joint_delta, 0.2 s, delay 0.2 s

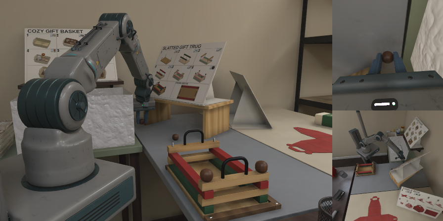R joints -14 55 3 74 15 33 -42, 722 228 47, 26 26 -93, -72 69 -1, 27. Torso joints 604. Base. Camera -311 -479 350, 86 47 -20, 48 -88 -2

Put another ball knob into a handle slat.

R599403532673536447386473 T501 B500500500
